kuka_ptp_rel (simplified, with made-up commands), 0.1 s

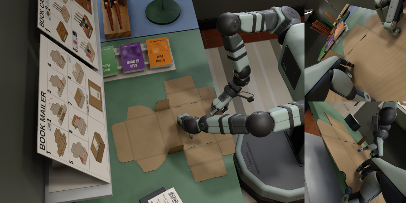R joints 116 -5 34 130 33 59 7, 403 -21 1, 20 10 -97, 91 36 22, 29, tips 14 11 91, 13 68 91, 5 37 63, -9 33 55. L joints 103 12 42 73 8 -27 -87, 559 11 11, 2 0 -100, -18 98 0, 61, tips 14 12 103, 12 -88 104, 5 -36 63, -8 -34 56. Torso joints 634. Base. Camera 802 930 1653, -6 -55 -83, -97 21 -7

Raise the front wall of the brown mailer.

R: PTP_REL {A1 -4.01, A2 1.65, A3 2.61, A4 0.28, A5 8.82, A6 5.85, A7 4.36}
R: GRIP(13.2)
L: GRIP(46.6)
